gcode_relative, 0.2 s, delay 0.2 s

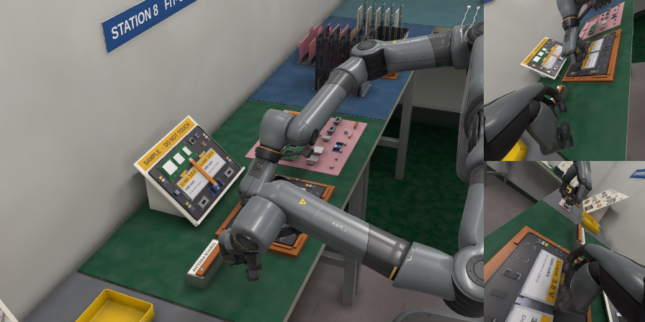R 553 177 17, 0 0 -100, 29 96 0, 13, tips 18 26 108, 26 65 109, 6 45 64, -14 43 57. L 501 428 76, 0 -1 -100, -70 71 0, 9, tips 17 -28 107, 26 -64 109, 6 -44 74, -13 -40 66. Base. Camera 184 1219 869, 31 -79 -53, -94 -34 -5

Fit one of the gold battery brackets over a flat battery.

T1 G91 G1 X-0.7 Y-0.7 Z-9.4 A-1.0 B0.3 C0.1 S0.0
T2 G91 G1 X0.0 Y0.0 Z0.0 A0.0 B0.0 C0.0 S9.7
